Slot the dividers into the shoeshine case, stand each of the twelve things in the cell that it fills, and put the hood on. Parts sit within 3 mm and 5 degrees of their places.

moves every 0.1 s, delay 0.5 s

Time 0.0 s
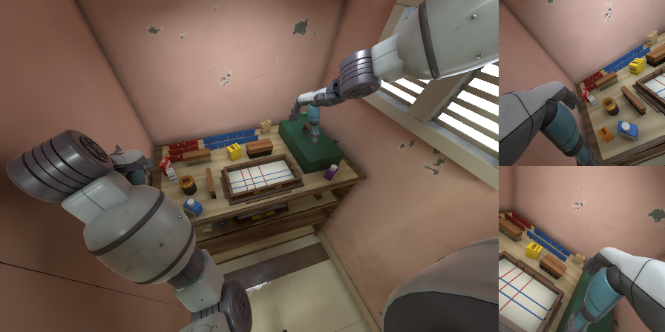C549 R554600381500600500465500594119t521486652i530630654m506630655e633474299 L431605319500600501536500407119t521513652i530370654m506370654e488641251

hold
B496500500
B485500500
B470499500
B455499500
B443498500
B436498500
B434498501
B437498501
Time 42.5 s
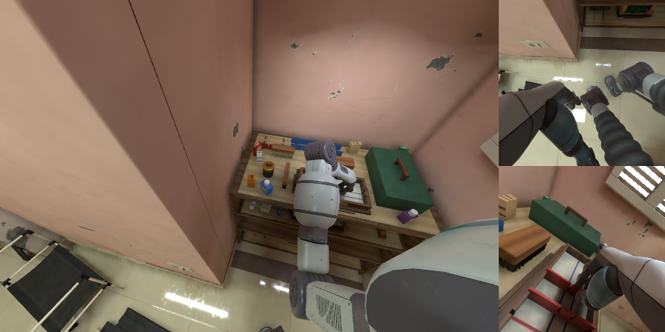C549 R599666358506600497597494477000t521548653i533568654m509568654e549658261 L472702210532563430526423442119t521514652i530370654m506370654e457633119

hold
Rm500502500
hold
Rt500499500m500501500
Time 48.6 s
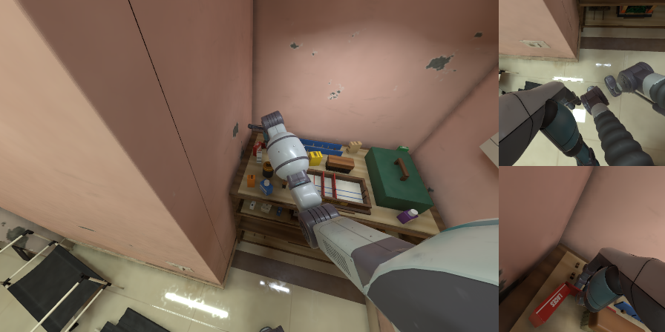C549 R530669437500600500525500597002t521545653i534567655m509567654e560638305 L472702210532563430526423442119t521514652i530370654m506370654e457633119

hold
R500490500
R500477500
R500460500
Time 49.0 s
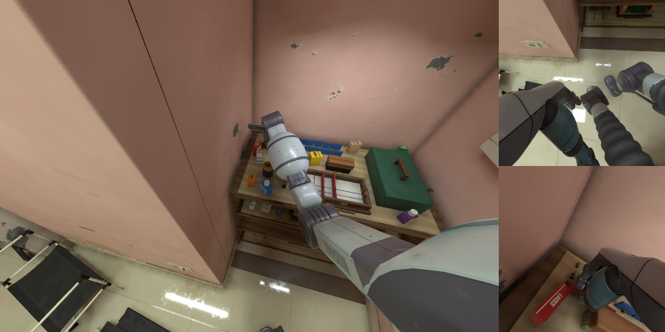C549 R530669437500600500525500597000t521548652i533567654m509567654e560638305 L472702210532563430526423442119t521514652i530370654m506370654e457633119

R501452498499499499500
R506449491499494499500
R512454481498488500500
R522473467497480500500
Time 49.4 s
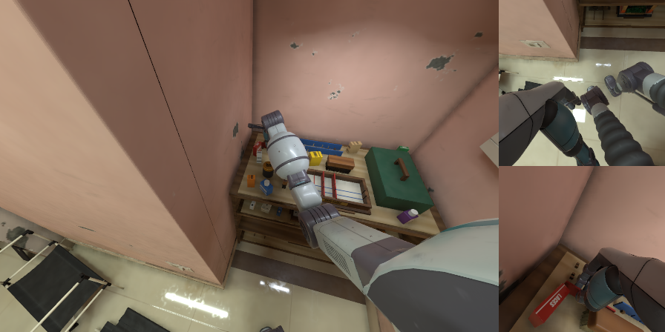C549 R530667437500600500525500597000t521548652i533566654m509566655e560638305 L472702209532563430526423442119t521514652i530370654m506370654e457633119

R529489457496474499500e550510478
R532503451496470499500
R533505451496470499500
R532507451496470499500
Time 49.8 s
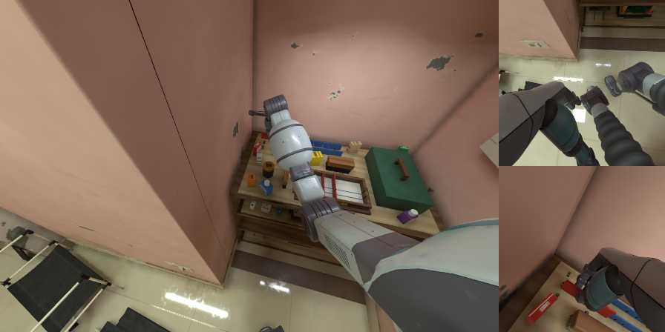C549 R532648435501600500520500598000t522548652i533567654m509566654e562635308 L472702210532563430526423442119t521514652i530370654m506370654e458633119

R532507451496470498500
R532507450496469498500
R532507450496469498500e547496470
R532507450496470498500e544494470
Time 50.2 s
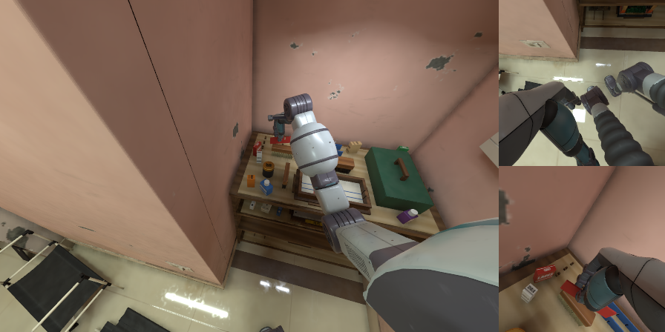C549 R542644418503600497485504599000t522548652i533567654m509566654e578639301 L472702210532563430526423442119t521514652i530370654m506370654e457633119

R531508450496470498500e543492469
R532507450497470497500e543489469
R532507450497470497500e541487469
R531508451498471497500e538486469
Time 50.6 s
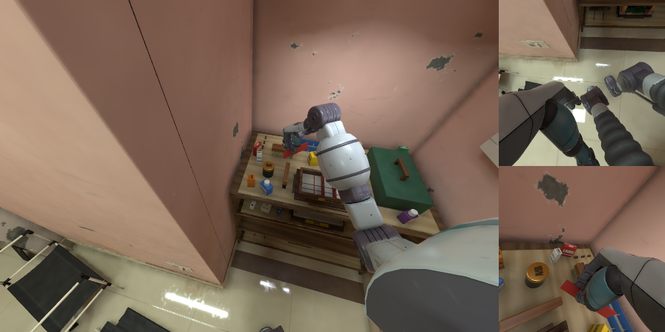C549 R557646396509599496442509581000t522548652i533567654m509566654e604640285 L472702210532563430526423442119t521514652i530370654m506370654e457633119

R529509455498473497500e533487470
R520515468498481498500
R510519484498490499500
R503516495
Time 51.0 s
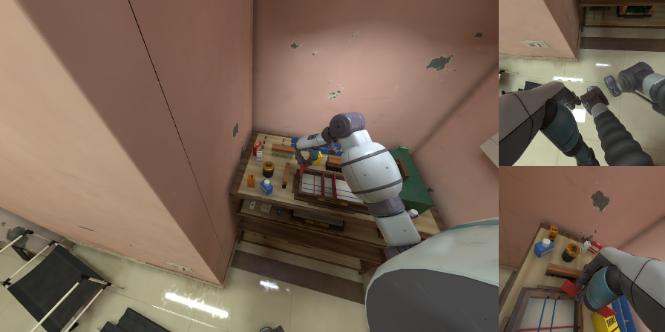C549 R568648379514599498418513555000t522548652i533567654m509566654e617637275 L472702210532563430526423442119t521514652i530370654m506370654e457633119

hold
R501501500
hold
hold
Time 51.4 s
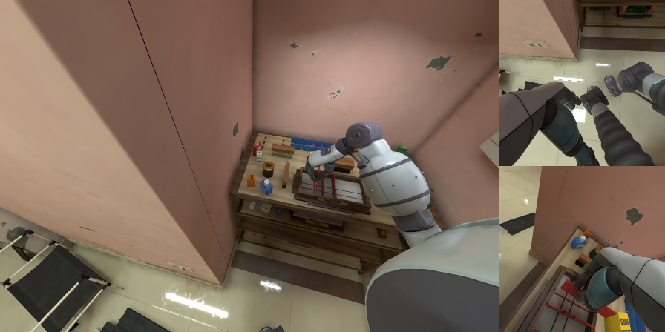C549 R577653364518598502405517527000t522548652i533567654m509566654e629633263 L472702210532564430526423442119t521514652i530370654m506370654e457633119

hold
R499503500500496501500
R499505500499493501500
R499506500
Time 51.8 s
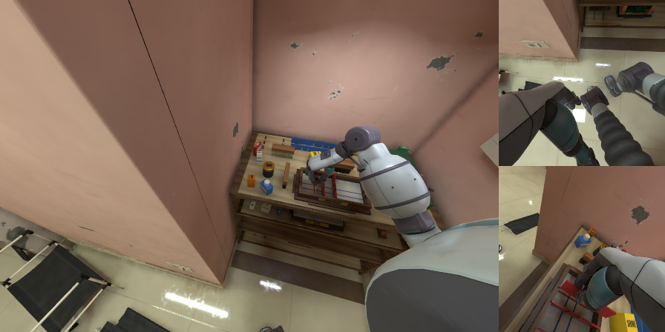C549 R578655363518598501405517526000t522548652i533567654m509566654e630633261 L472702210532563430526423442119t521514652i530370654m506370654e457633119

R500505500500498500500
hold
R499502499
R498501500
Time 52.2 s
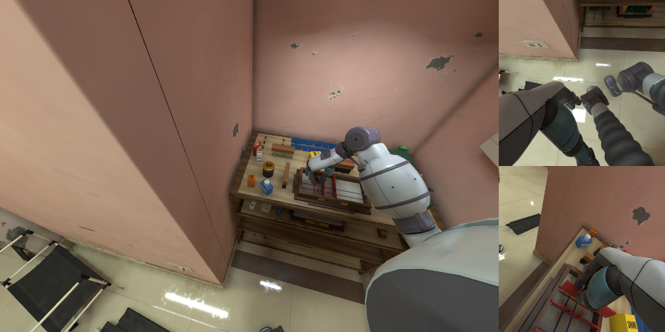C549 R578656363517598502404517522000t522548652i533567654m509566654e630633261 L472702210532563430526423442119t521514652i530370654m506370654e457633119

R498502500501500501500
R499501501501500503500
R500500500502500505500
R503500498502500508500
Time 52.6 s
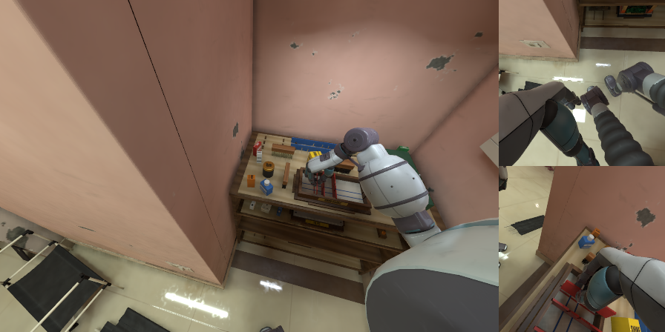C549 R578658363517598502403517519000t522548652i533567654m509566654e631632262 L472702210532563430526423442119t521514652i530370654m506370654e457633119

R505501497503500509500
R505501497502500507500
R503501498500500504500
hold
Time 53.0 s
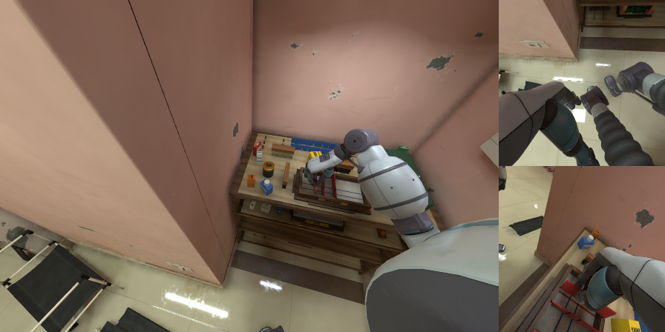C549 R577658363515599503403514519000t522548652i533567654m509566654e630633261 L472702209532563430526423442119t521514652i530370654m506370654e457633119

hold
R500500500
hold
hold
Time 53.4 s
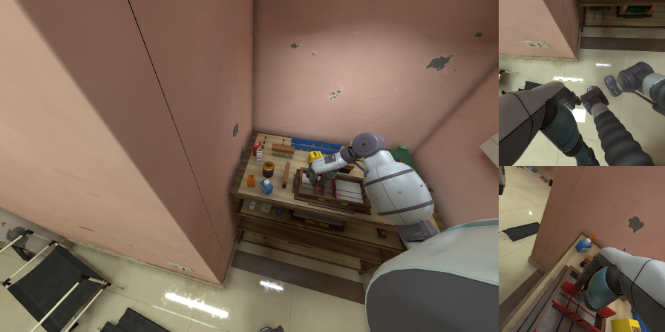C549 R578659362504600506402503520000t522548652i533567654m509566654e629635256 L472702210532564430526423442119t521514652i530370654m506370654e457633119

R501500500499501502500
R502501501498501504500
hold
R501502501498500501500
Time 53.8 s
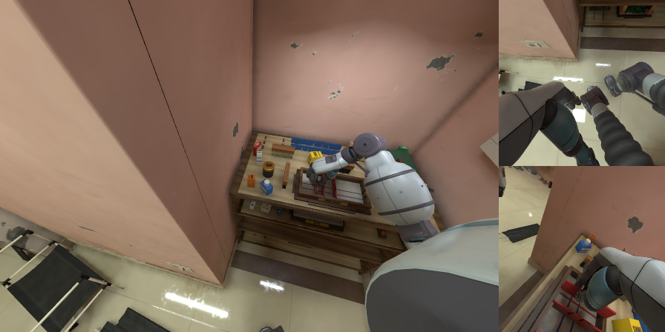C549 R578659362504600505402503520000t522548652i533567655m509566654e629635256 L472702210532563430526423442119t521514652i530370654m506370654e457633119

R499501500498499500500
R499501500499498501500
R499500500500497501500t501521492i498489495m498489494
R500500500500497502500
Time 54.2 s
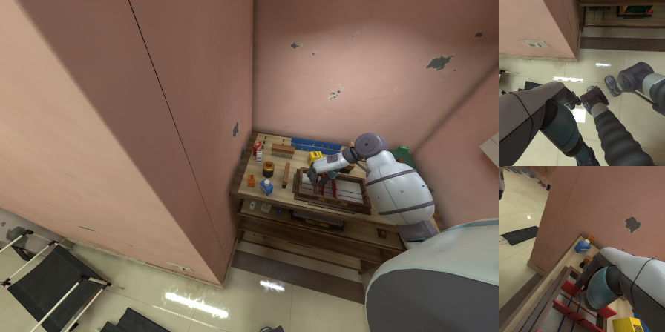C549 R579659362500600503402500520000t522548652i533567655m509566654e628636255 L472702210532563430526423442119t521514652i530370654m506370654e457633119

R501500500499498503500
R503501500499501505500
R503502500499502506500
R503502500500502505500
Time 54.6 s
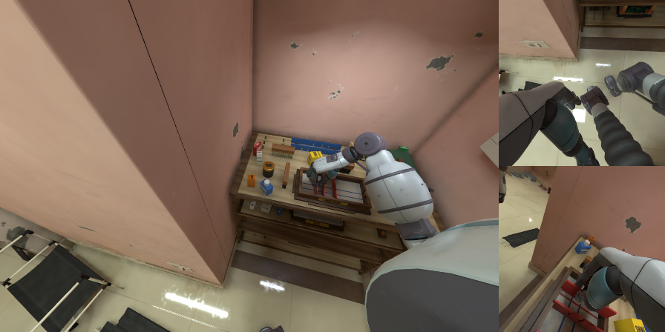C549 R578659362499600502402499518000t521548652i534567654m509566654e628635257 L472702209532563430526423442119t521514652i530370654m506370654e457633119

R502502500500501503500
hold
hold
hold
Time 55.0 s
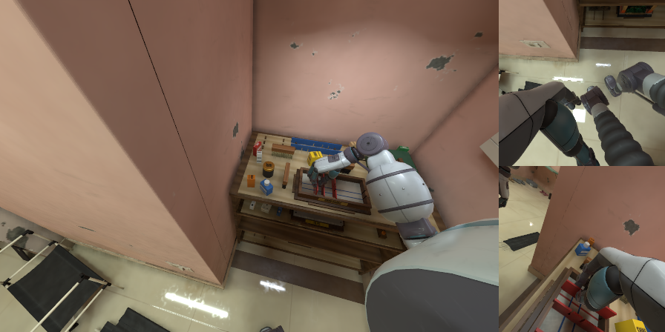C549 R579660362493600501402493518000t521548652i534567654m508566654e628636256 L472702209532563430526423442119t521514652i530370654m506370654e457633119

R500501500499500500500e497502501
R500504500
R500509500499500500500
R500512500
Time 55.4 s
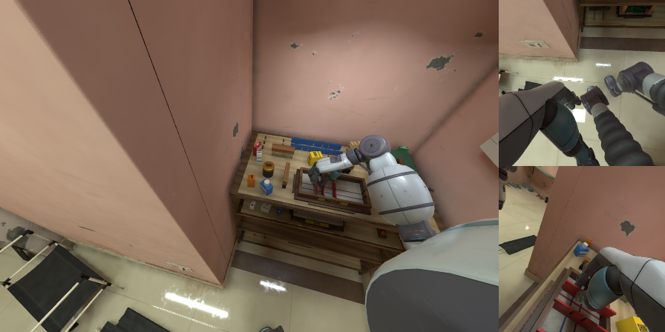C549 R579660362490600501402490519000t521548652i534567654m508566654e627637255 L472702210532563430526423442119t521514652i530370654m506370654e457633119

R500512499501500499500
R500510499502500499500t501516494i498492497m500492496
R500506499t500505498i499497499m500497499
Rt500499500i500501500m499500500
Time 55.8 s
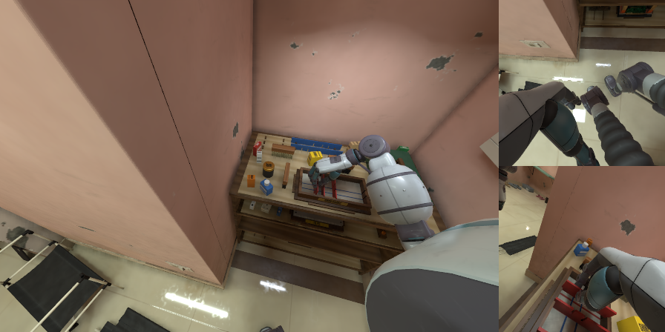C549 R579662362490600500402491519000t521548652i534567654m508566654e626638256 L472702210532563430526423442119t521514652i530370654m506370654e457633119

Rm499501500
Ri500501500
Rt500499500i500501500m500501500
Rt500497500i500503500m500503500
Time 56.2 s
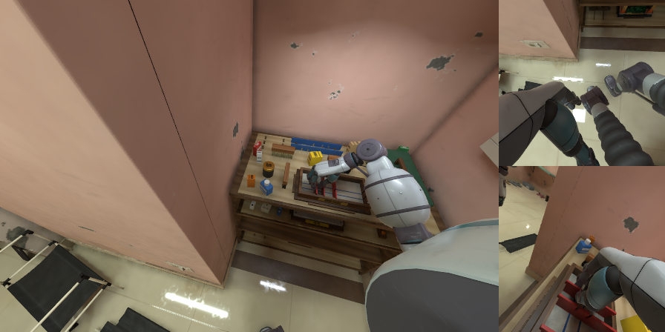C549 R579666362491600501402491519000t521548652i534567654m509566654e625638254 L472702210532563430526423442119t521514652i530370654m506370654e457633119

Rt500496500i500504499m500504499
hold
Ri500502500m501504500
Ri500501501
R499500500i500501501
R498500500
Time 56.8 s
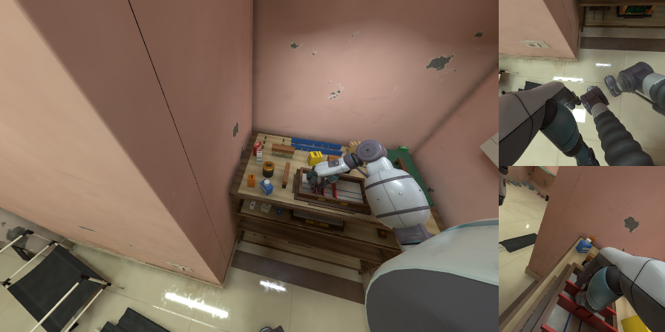C549 R579666362491600501402491519005t521544653i534571654m508569655e625638254 L472702210532563430526423442119t521514652i530370654m506370654e457633119

R497500501
R497500501
hold
hold
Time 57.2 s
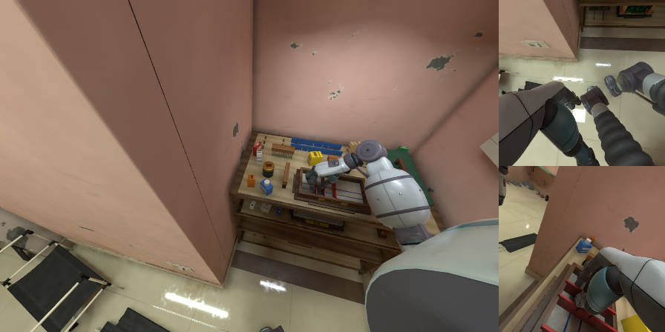C549 R579666362491600501402491519011t521542653i534573654m508573654e625638254 L472702210532563430526423442119t521514652i530370654m506370654e457633119

Rt501500501
hold
hold
R500491500
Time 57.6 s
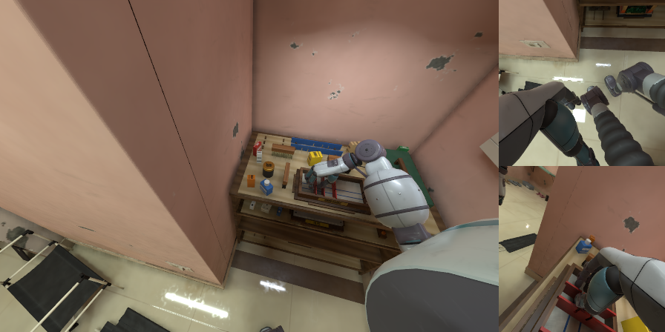C549 R578666362491600501402491519011t521542653i534574655m509574655e625638254 L472702210532563430526423442119t521514652i530370654m506370654e457633119

R501480501500501500500t500499500i500501500m501501500
R504468508500506500500t500498500i500502500m501502500
R507466517500512500500e500497512
R512475530500521499500m500501500e494501513
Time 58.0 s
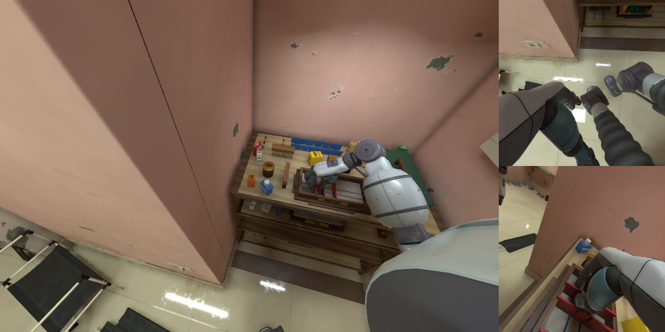C549 R578666362491600501402491519012t521542653i534574655m509574655e625638254 L472702210532563430526423442119t521514652i530370654m506370654e457633119

R516489539500528498500
R519499544499532498500
R520500545500533498500
R520500545500533498500e483506516
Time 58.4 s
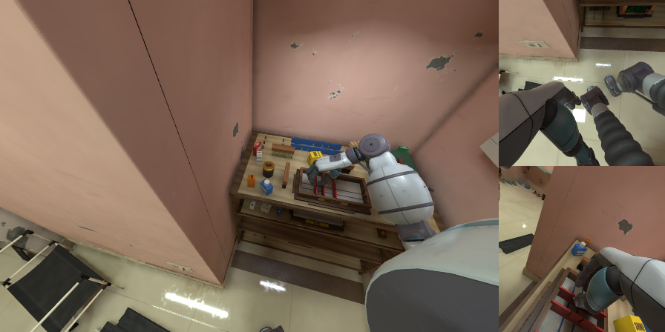C549 R580655366492600502404491527015t521540654i534575655m509575655e626637257 L472702210532564430526423442119t521514652i530370654m506370654e457633119

R519500545500533498500e480507518
R518500545500533499500e479505522
R519500545499533498500e479503524
R519500545499533498500e477502528
